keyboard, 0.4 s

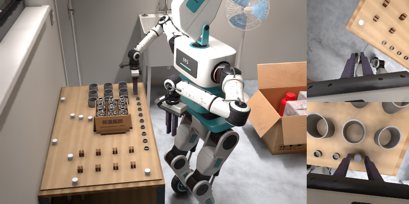R -121 1112 2001, 1 100 0, -13 0 99, 48. L 84 938 1291, 0 100 0, -75 0 67, 20. Base. Camera 1145, 0 51 86, 100 0 0

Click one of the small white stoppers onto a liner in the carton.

R> r1 x48
